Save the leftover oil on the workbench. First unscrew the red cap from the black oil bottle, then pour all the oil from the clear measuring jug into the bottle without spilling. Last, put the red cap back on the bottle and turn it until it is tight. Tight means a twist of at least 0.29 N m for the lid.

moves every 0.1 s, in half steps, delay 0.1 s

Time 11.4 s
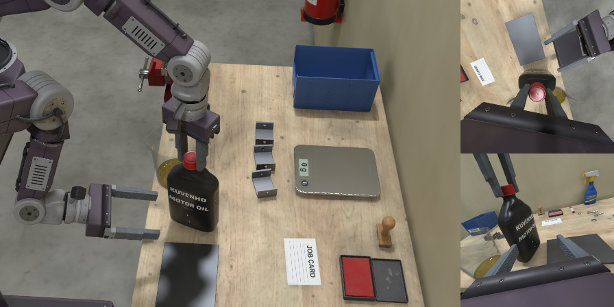C547 R467757447595528513513502401095e417678454 L487728460500600500412500547038e434629477

L512498489501452498500
L512502487501458498500
L515504486500468500500
L509508490500482500500
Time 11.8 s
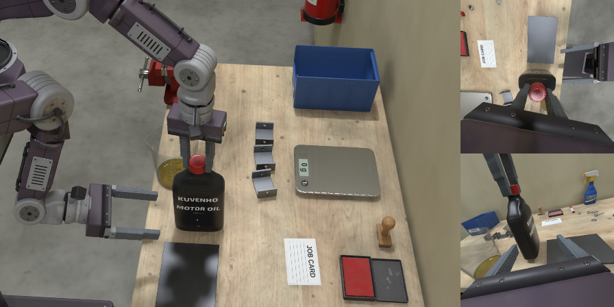C547 R467757447595528513513502401095e417678454 L490729458500600500401500516038e436634475

L501512496
hold
L496498501500500500500
hold
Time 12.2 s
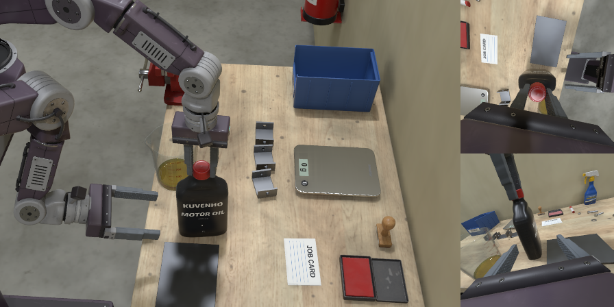C547 R467757447595528513513502401095e417678454 L492732457500600500401500511038e436636475

L498496499
hold
hold
R508500515 L496498499500500500517
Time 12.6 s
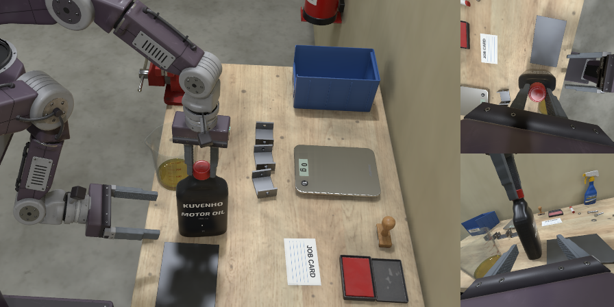C547 R467757447595528513513502401095e417678454 L492732457500600500401500511038e437636475

R522502532498502499500 L496498499500502500500
R535506538496502499500 L496498501500512500500
R542510535 L498498501500526500500
R551514526 L498500499500544500500
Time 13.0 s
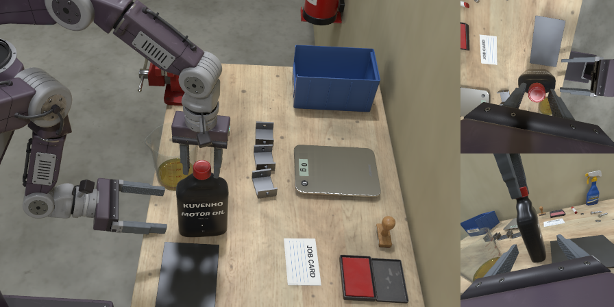C547 R473758453595527512512500401095e416678454 L491732457500600500401500517055e437636475

R556516515 L498500499500556500500
R558516507 L496498499500558500500
R557514505500500500500 L496496499500552500500
R549512504 L496498499500540500500
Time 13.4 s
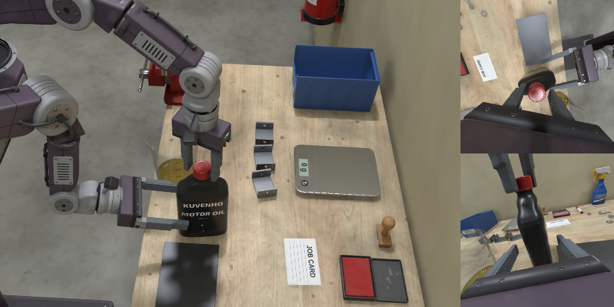C547 R486762457596527511512500401095e421680449 L492732457500600500416500554055e437636475

R534510504499500502460 L496498501500528500460
R518504503499498502460 L496498501500516500460
R504500499500498500460 L498498499500506500460
R499498498500500500460 L498498499500500500490
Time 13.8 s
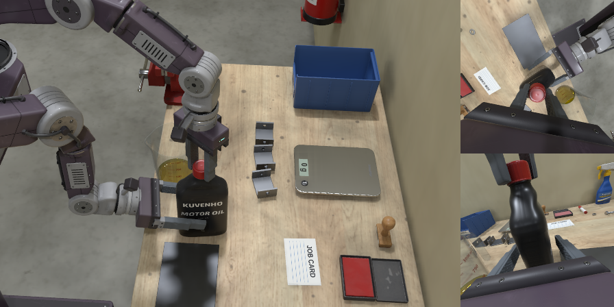C547 R493764458595528512512500401058e423682446 L491732457500600500427500568039e437636475

R497498497500500500490 L498498499501500498490
R496498499500500500490 L498498499501500498490
R498498499500500500490 L498498499500498500500
L498498499500484500500
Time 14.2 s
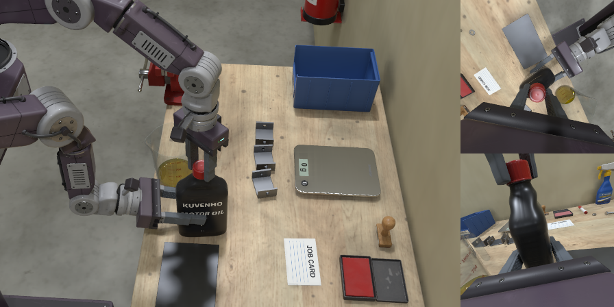C547 R493764457595528511512500401058e422682446 L491732457500600500426500568039e437636475

L498498499501466498500
L496498499501442498500
L496498499500420500500
L498498499500406500500
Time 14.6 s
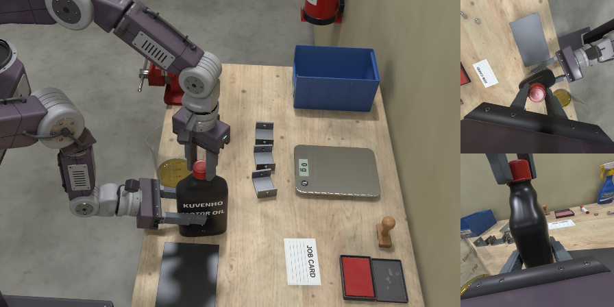C547 R493764458595527513513500401057e423682446 L491732457500600500410500543039e436636475

L498498499500400500500
L496498501501400498500
L496498501501400498500
L498498499502398501500
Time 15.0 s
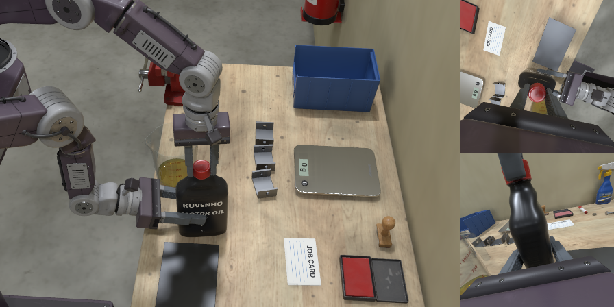C547 R492764457596527511512500401057e422682446 L491731457500600500404500471039e436636475

L498498499502398501500
L498498501502400501500
L496498501502400501500
L496498501502398501500
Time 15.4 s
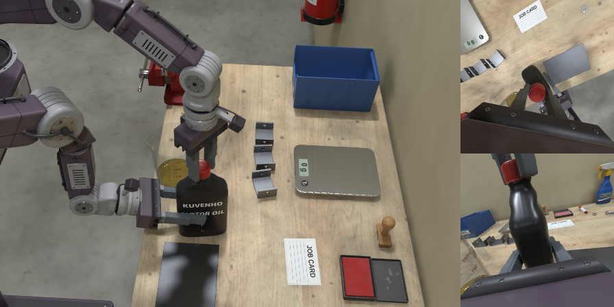C547 R493764457595528511512500401057e423682446 L492731457500600499450499414039e437636475

L494498500502398501500
R498498499500500500500 L496498501502400501500
L496498501502400501500
L496498499502400501500
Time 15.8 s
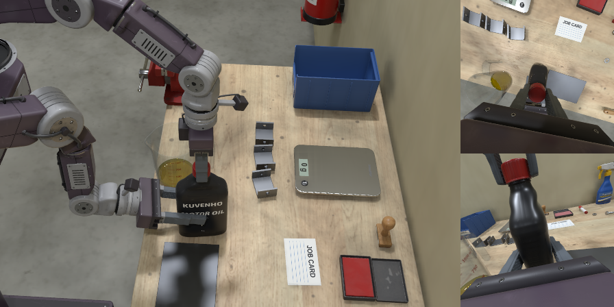C547 R492764457595528512512500401057e423682446 L492731457500600500522499403039e436636475

L494498498501398502500
L496498499499398502500
L496498501500400500500
L496498499499400502500
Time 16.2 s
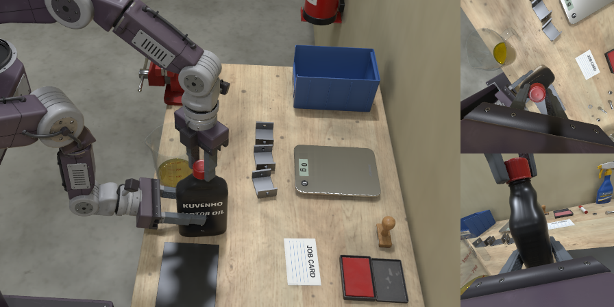C547 R492764457595528512512500401057e423682446 L492731457501600500583499444039e436635475

L496498499499398502500
L496498499499398502500
L496498499499400502500
L496498499499400502500
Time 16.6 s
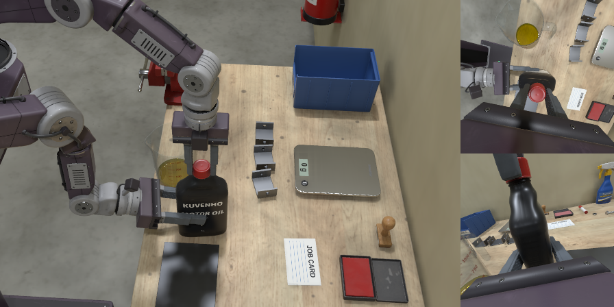C547 R492764457595528512512500401057e423682446 L492731457500600500599499516039e436636475

L496498499500404500500
L496498499500416500500
L497498497498430501500
L497498497498446501500
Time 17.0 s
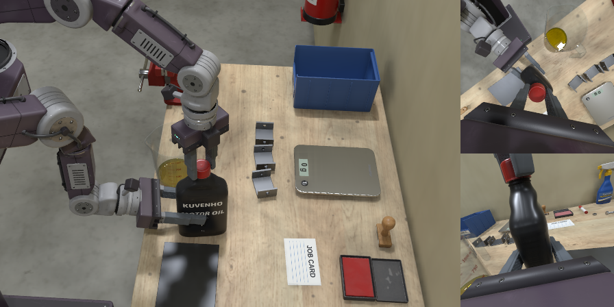C547 R492764457595528512512500401057e423682446 L491731457500600500568499573039e436635475

L496498499500464500500
L498492499500482500500
L498486499500494500500
L498488499
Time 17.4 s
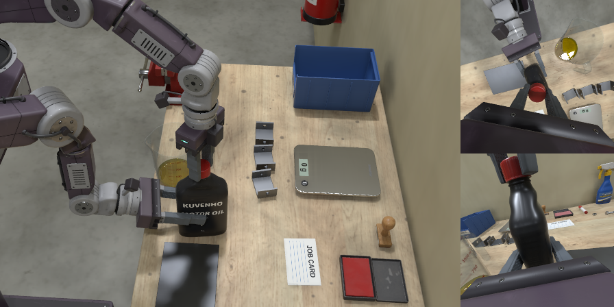C547 R492764457595528512512500401057e423682446 L491730457500600500550500587039e436635475

hold
hold
hold
L496482499
L496464499
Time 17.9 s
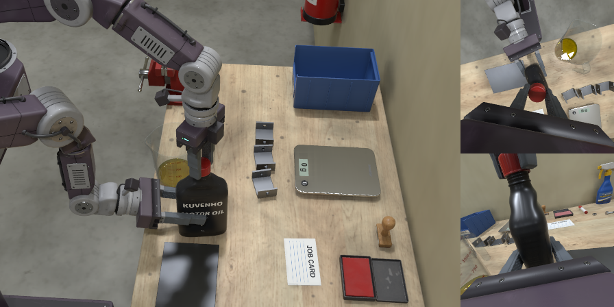C547 R492764457595528512512500401057e423682446 L491729457500600500549500587039e436634476

L498446501500502500500
L496434507500504500500
L491418524500506500500
L487408544502508501500
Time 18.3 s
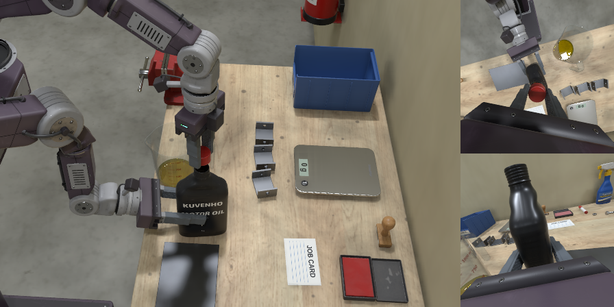C547 R493764457595528512512500401057e423682446 L491717459501600500551500586039e432626478

L481414570501510502500
L475434591501512502500
L472464608499514502500
L471494617501514502500
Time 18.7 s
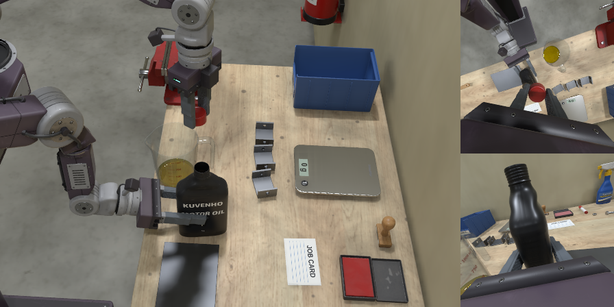C547 R493764457595528512512500401057e423682446 L488701474501600499558500582039e426614488

L472522615502514501500
L472544607502516501500
L475562599502516501500
L476576593502516501500
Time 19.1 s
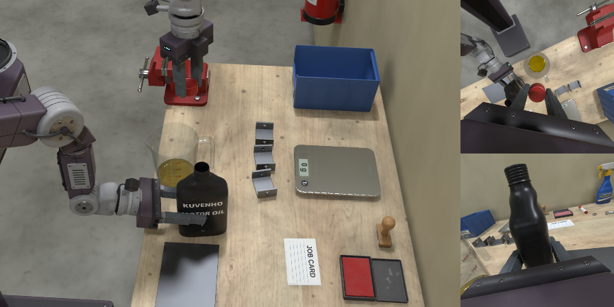C547 R493764458595528511512500401057e423682446 L482707498500600499567501574039e425612499

L479584585502516499500
L479590577502516499500
L481596570502518499500
L482600566501516498500
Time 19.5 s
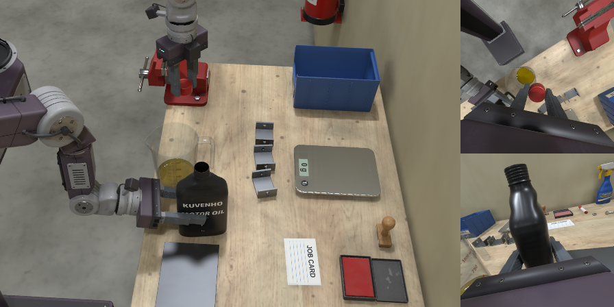C547 R492764458595528511512500401057e423682446 L478726516499600499575501566039e430619508

L484602560501516498500
L483606556502514499500
L485610550502514499500
L487612542502512499500
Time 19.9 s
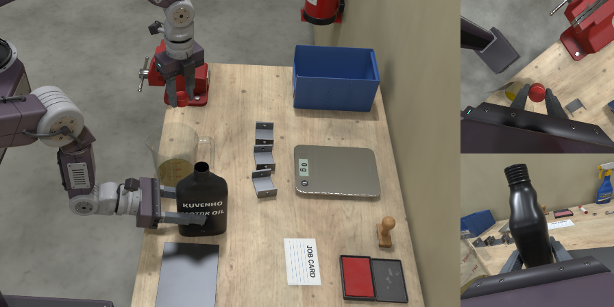C547 R492764458595528511512500401057e423682446 L475748529499600499582501557039e436634517

L490608534501510498500
L493600525501510498500
L493582515
L496564507503504497500
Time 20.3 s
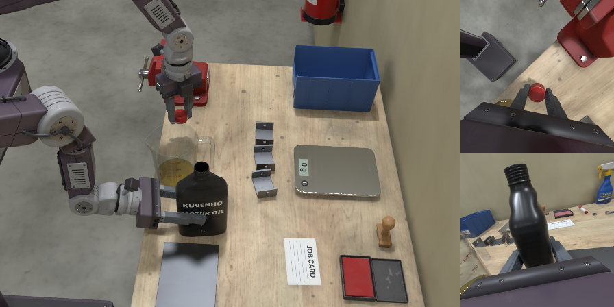C547 R492764458595528512512500401057e423682446 L473771536499600499586502551039e439652523

L498546501
L498534499501502498500
L499528498
L497524497
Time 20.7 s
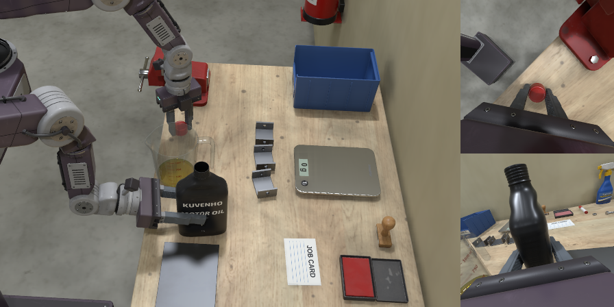C547 R492764458595528512512500401057e423682446 L473780537500600500587500549039e439660523

L497512497
L498502499500500500522
L498500499500500500500
hold
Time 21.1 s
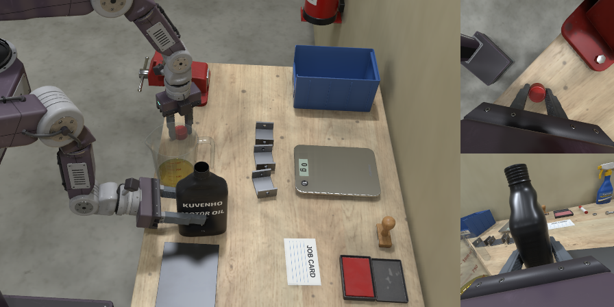C547 R492764458595528512512500401057e423682446 L473783537500600500587500549053e439662523

hold
L497494497
L497478497
L499458498500502500500
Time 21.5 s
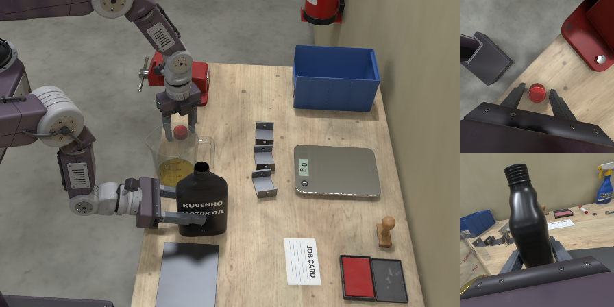C547 R492764458595528512512500401057e423682446 L473782537500600500587500549061e439661523

L502438492500512500500
L506424487500526500500
L511416476500546500500
L516416469500562500500
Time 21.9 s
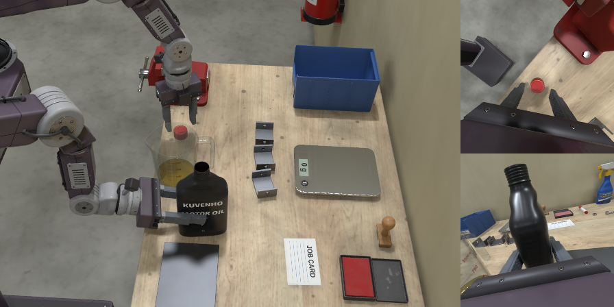C547 R493764458595528511512500401057e423682446 L474769535501600500593499537061e439647521

L517422465499568502500
L517430463499570502500
L519436464499572502500
L519440464500572500500
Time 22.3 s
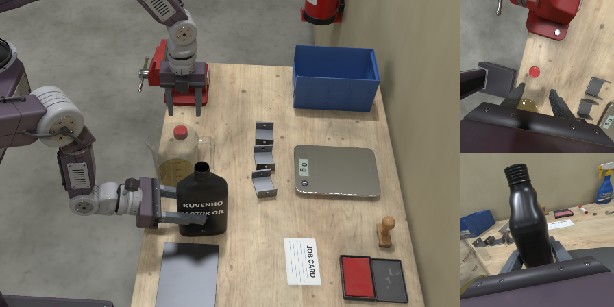C547 R493764458595528512512500401057e423682446 L478753528500600500599500487061e437636515

L520444462500572500500
L521450458500570500500
L525456451499570502500
L529462446499570502500
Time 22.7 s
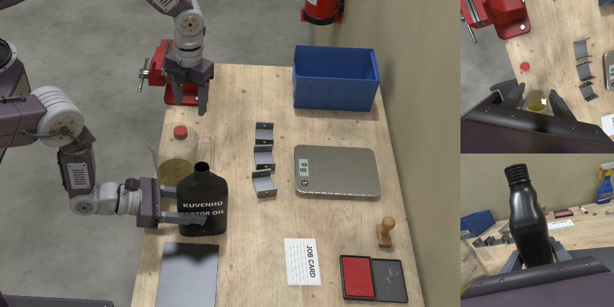C547 R493764458595528512512500401057e423682446 L483742520500600500579500438061e437631509

L532476441500570500500
L536492436498568499500
L536514436498562499500
L530532442500554500500
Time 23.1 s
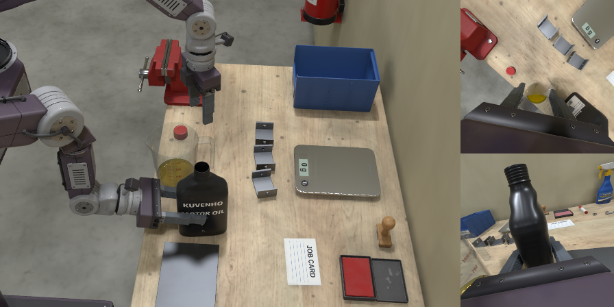C547 R493764458595528512512500401057e423682446 L491738507500600500538500407061e439635501

L518536460500538500500
L509532478499524498500
L502518492
hold
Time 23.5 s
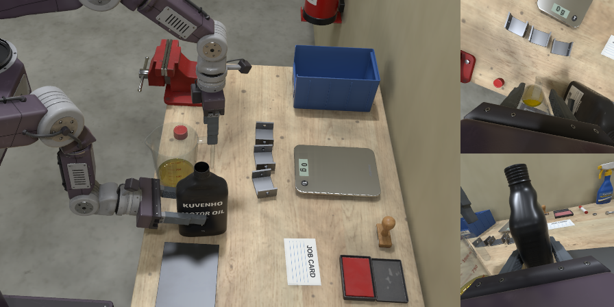C547 R493764458595528512512500401057e423682446 L495746500499600500513500401061e442642498

L498498499500500500500
hold
hold
L499514498
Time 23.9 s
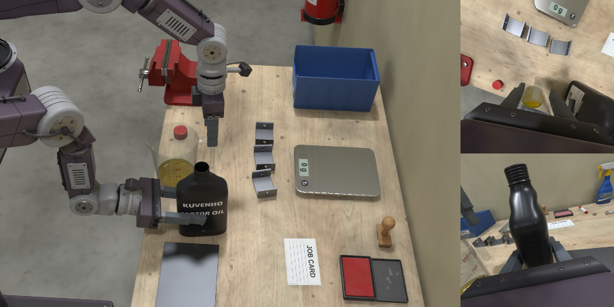C547 R493764458595528512512500401057e423682446 L495746500499600500512500401061e442643498

L497532497
L497542497
L496546499
L496548499
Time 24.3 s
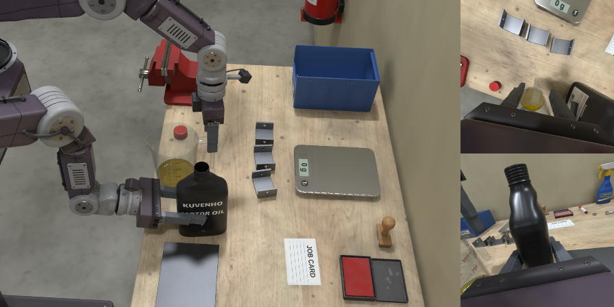C547 R492764458595528512512500401057e423682446 L495753500499600500513500401061e444649498

L496546499
L499540498
L499532498501500498460
L497518497501500498460
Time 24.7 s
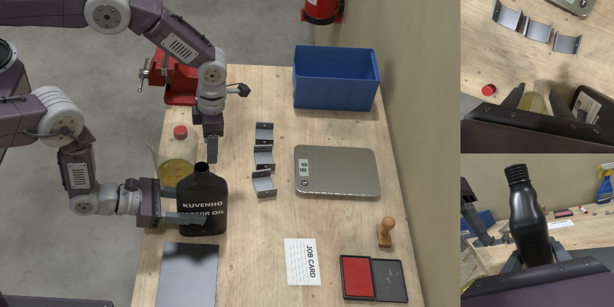C547 R492764458595528512512500401057e423682446 L495763500499600500513500401061e444657498

L496504499501500498460
L496498499500500500460
L498496499500500500479
hold
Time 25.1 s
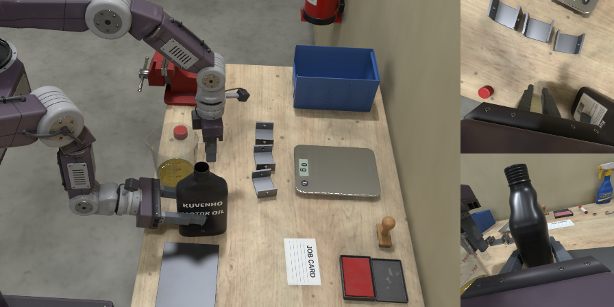C547 R492764458595528512512500401057e423682446 L495765500500600500513500401022e444658498

L499494498
L497480497
L497464497
L499446498
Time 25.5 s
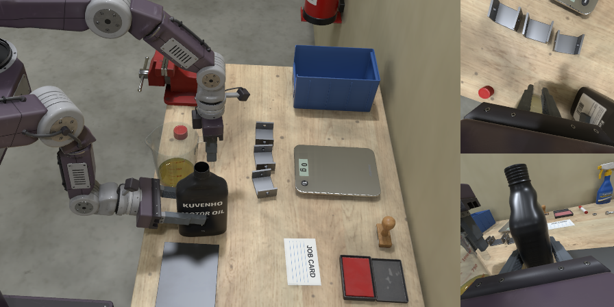C547 R493764458595528511512500401057e423682446 L496763500501600500513500401022e444654498

L502434494499502502500
L508420488499508502500
L516412480500516500500
L525410474501522496500
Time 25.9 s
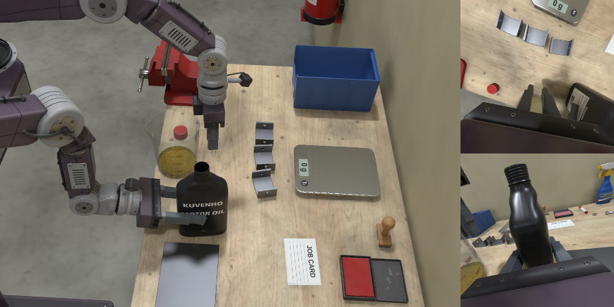C547 R493764458595528511512500401057e423682446 L497748499500600500508500400022e443645497

L532410470500524494500
L538414463499528489500
L541416460497532482500
L540418456496534480500
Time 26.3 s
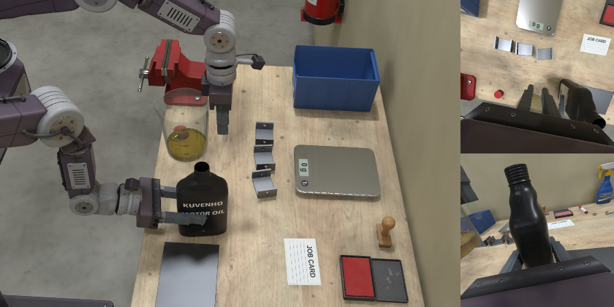C547 R493764458595528511512500401057e423682446 L505730492507600499488500401022e440637494

L540420451494536479500
L541422446492538477500
L540424443490538476500
L535428439488538478500
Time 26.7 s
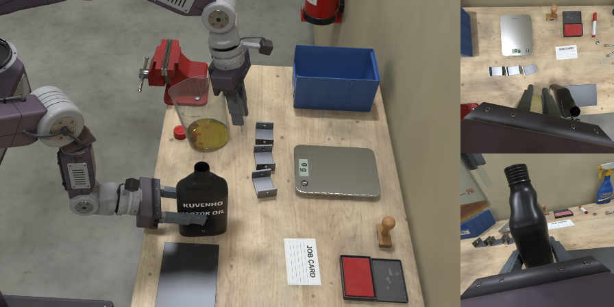C547 R493764458595528512512500401057e423682446 L515713482523597490462500408022e437630492

L532430434486538477500
L525434430486538477500
L519436424484538478500
L508442419480536482500
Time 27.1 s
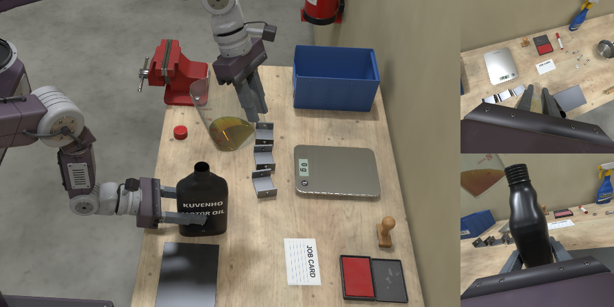C547 R493764458595528512512500401057e423682446 L522699467535590472437500422022e435627491

L497448413480536482500
L484456407478536483500
L470466403477536485500
L458480404477534487500
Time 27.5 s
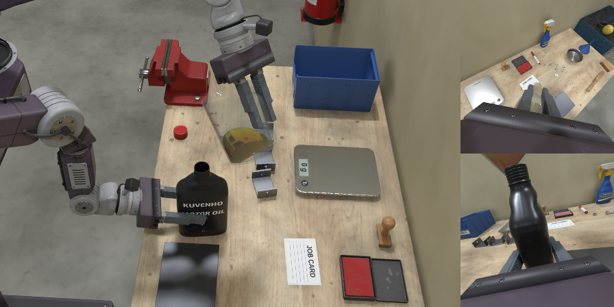C547 R493764458595528512512500401057e423682446 L522689449536578449419500442022e434625489

L448492407479532487500
L441506411480528492500
L439518419481526494500
L443532433485520495500
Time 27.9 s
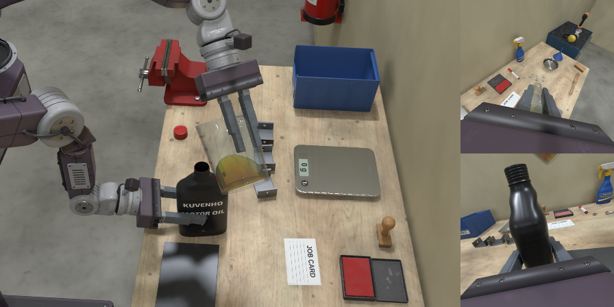C547 R493764458595528512512500401057e423682446 L512689429530565430408500461022e432623486

L451542448487514496500
L464542466490508499500
L480536484
L489520495499500502500
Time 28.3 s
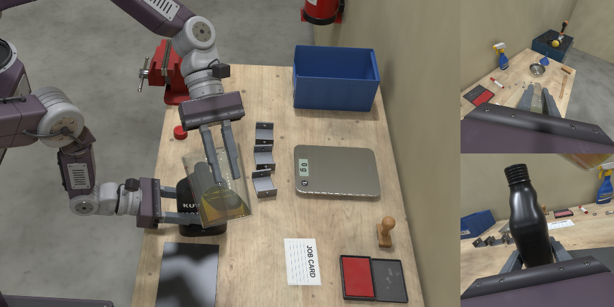C547 R493764458595528512512500401057e423682446 L504697419525558422405500470022e433625484

hold
L496500501500500500500
hold
L496498499
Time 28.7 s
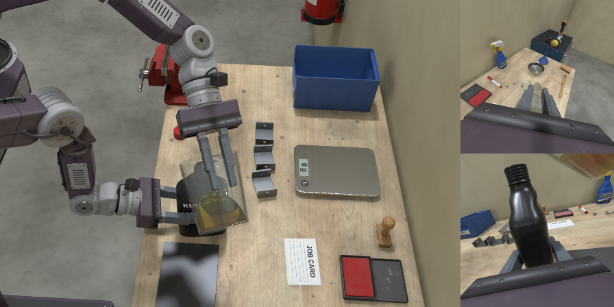C547 R493764458595528512512500401057e423682446 L504699419525557422405500470022e434626483

hold
hold
hold
hold
